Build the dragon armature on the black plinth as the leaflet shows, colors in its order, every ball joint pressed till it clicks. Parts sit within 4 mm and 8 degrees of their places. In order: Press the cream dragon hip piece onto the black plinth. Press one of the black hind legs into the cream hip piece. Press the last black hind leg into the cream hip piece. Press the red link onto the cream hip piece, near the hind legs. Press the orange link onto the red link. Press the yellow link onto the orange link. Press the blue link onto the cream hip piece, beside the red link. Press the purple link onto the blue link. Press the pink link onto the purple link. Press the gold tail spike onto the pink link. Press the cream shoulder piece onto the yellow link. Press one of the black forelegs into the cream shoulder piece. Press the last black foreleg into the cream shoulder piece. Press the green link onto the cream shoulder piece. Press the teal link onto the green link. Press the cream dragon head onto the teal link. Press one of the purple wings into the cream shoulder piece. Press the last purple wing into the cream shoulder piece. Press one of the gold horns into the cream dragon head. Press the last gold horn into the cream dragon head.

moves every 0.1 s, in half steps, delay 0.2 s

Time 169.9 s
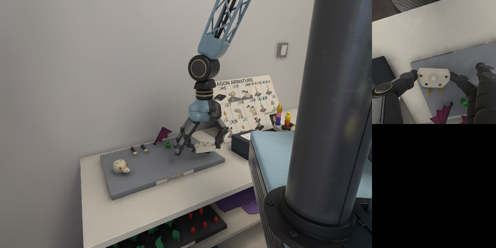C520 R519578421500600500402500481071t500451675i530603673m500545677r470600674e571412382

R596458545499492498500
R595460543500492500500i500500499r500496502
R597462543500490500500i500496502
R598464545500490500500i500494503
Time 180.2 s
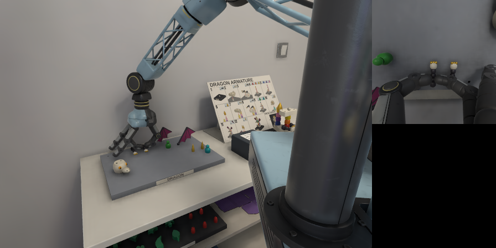C520 R450594446493600497412492453004t500484658i530620661m500511660r470624658e535453407

R500484500t500504498i500499500m500493496r500492506
R500482500t500505498i500499501m500492496r500492506
R500478500t500505497i500498502m500491495r500492506
R502476499t500506497i500494504r500492505
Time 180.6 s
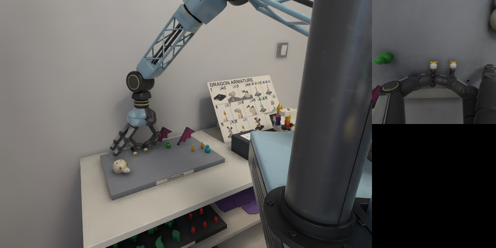C520 R450592446493600497412492453003t500484658i530617664m500510660r470616664e536452407

R502478499i500497503m500490494r500493504
R500484500t500507497i500496503m500489494r500494504
R500490500t500507496i500494504m500488493r500495503
Rt500508496i500494504r500494503
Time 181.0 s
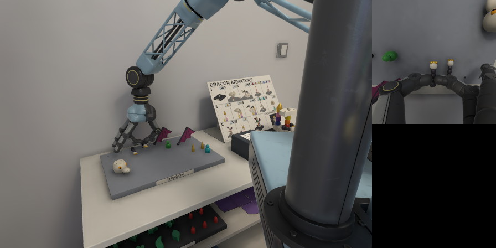C520 R450588446493600497412492453003t500484658i530613667m500510660r470607670e537449406

Rm500487492r500495503
Rt500508495i500496502m500486492r500495503
hold
Ri500495503r500496502
